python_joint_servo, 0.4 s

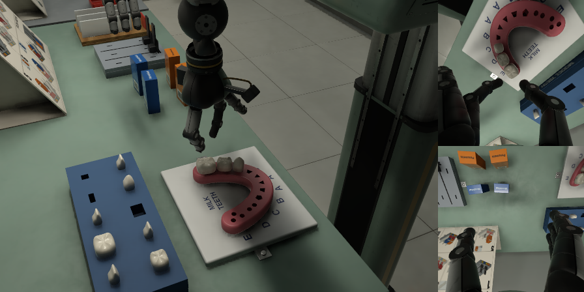R joints -38 130 39 124 -67 21 64, 442 -301 271, 0 0 -100, 0 100 0, 126, tips 0 -75 145, 23 74 147, 0 74 147, -23 74 147. L joints 100 7 -113 116 -65 0 51, 368 -14 118, -2 -2 -100, 83 56 -3, 28, tips 0 24 145, 23 -100 132, 0 -22 147, -23 -99 133. Torso joints 831. Base. Camera 633 580 599, -35 -71 -61, -90 44 0
right.servo_j([-0.663, 2.274, 0.680, 2.161, -1.164, 0.375, 1.118])
right.gripper.move(0.126)
right.move_thumb(0.000, -0.075, 0.145)
right.move_index(0.023, 0.074, 0.147)
right.move_middle(0.000, 0.074, 0.147)
right.move_ring(-0.023, 0.074, 0.147)
left.servo_j([1.742, 0.117, -1.970, 2.017, -1.134, 0.006, 0.884])
left.gripper.move(0.028)
left.move_thumb(0.000, 0.024, 0.145)
left.move_index(0.023, -0.100, 0.132)
left.move_middle(0.000, -0.022, 0.147)
left.move_ring(-0.023, -0.099, 0.133)
torso.move(0.831)
base.move(0.000, 0.000, 0.000)

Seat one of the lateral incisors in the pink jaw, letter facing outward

right.servo_j([-0.662, 2.274, 0.680, 2.163, -1.165, 0.375, 1.120])
left.servo_j([1.780, -0.007, -2.043, 1.664, -1.071, 0.175, 0.350])
left.gripper.move(0.029)
left.move_index(0.023, -0.103, 0.129)
left.move_ring(-0.023, -0.103, 0.129)
